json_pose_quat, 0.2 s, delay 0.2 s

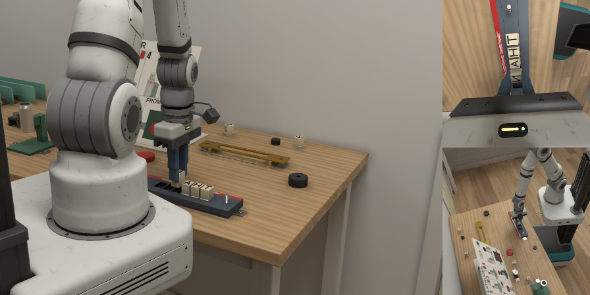R 354 160 59, 0 0 -100, -97 -26 0, 21. Base. Camera -341 -649 513, 67 66 -35, 70 -71 2
{"arm": {"position": [0.354, 0.160, 0.059], "rotation": [0.001, 0.793, -0.609, -0.002], "gripper": 0.021}, "base": [0.000, 0.000, 0.000]}

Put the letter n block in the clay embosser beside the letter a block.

{"arm": {"position": [0.355, 0.160, 0.051], "rotation": [0.000, 0.793, -0.609, -0.001], "gripper": 0.000}}
